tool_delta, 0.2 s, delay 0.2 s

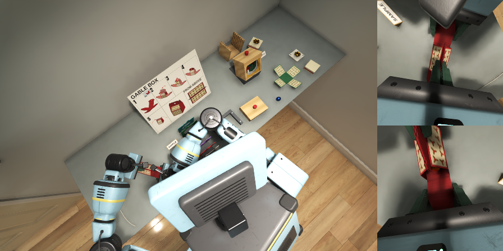R -212 986 33, -48 87 13, 26 -1 97, 59. L -290 908 55, 18 98 -5, -26 0 -96, 3. Base. Camera 1807, -5 95 29, 100 6 0

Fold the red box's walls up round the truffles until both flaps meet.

R488500493500500500514 L498501508500500500497 B500500500
